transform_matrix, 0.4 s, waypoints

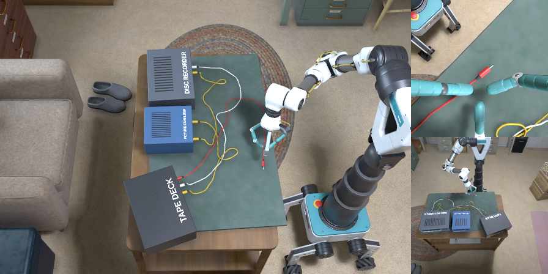R 413 -126 57, 10 36 -93, 96 21 19, 22, tips 0 -17 168, 15 9 168, -15 9 168. Base. Camera 795 769 1785, -7 -50 -86, -99 10 2
matrix: -0.263 0.959 0.104 0.413 0.908 0.210 0.364 -0.126 0.327 0.190 -0.926 0.057; gripper: 0.022; thumb: 0.000 -0.017 0.168; index: 0.015 0.009 0.168; middle: -0.015 0.009 0.168
base: 0.000 0.000 0.000

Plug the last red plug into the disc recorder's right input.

matrix: -0.308 0.948 0.083 0.417 0.894 0.259 0.364 -0.093 0.324 0.186 -0.928 0.007; thumb: 0.000 -0.018 0.167
